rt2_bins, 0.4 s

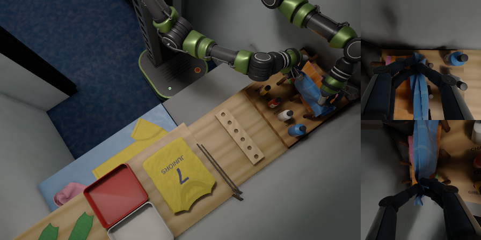R 654 171 494, 32 55 -77, 4 -82 -57, 0, tips 0 -8 142, 12 6 146, -12 8 144. L 824 183 481, 47 3 -88, -6 -100 -7, 0, tips 0 0 143, 12 -20 145, -12 -15 145. Base. Camera 700 -405 1376, -16 10 -98, 57 82 0

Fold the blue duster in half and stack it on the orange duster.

0 128 131 118 128 128 128 255 128 128 128 128 128 128 128 128 128 129 131 115 129 128 129 254 128 128 128 128 128 128 128 128 128 128 128 128
